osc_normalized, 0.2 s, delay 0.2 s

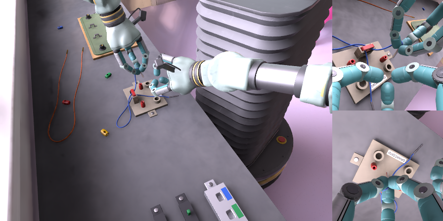R 424 -166 101, -13 19 -97, 41 91 13, 0, tips 0 -6 147, 6 4 147, -8 5 148. L 422 -94 95, 10 -87 -47, -30 -48 82, 13, tips 0 14 132, 13 -7 133, -12 -7 132. Base. Camera 753 303 527, -44 -50 -74, -68 73 -8

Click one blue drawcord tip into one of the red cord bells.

[-0.002, -0.016, -0.050, -0.064, -0.045, 0.001, 1.00, 0.000, 0.000, 0.000, 0.000, 0.000, 0.000, 0.000, 0.000, 0.000, -0.002, -0.003, -0.001, 0.000, 0.000, 0.000, 0.82, 0.000, 0.000, 0.000, 0.000, 0.000, 0.000, 0.000, 0.000, 0.000, 0.000, 0.000, 0.000]
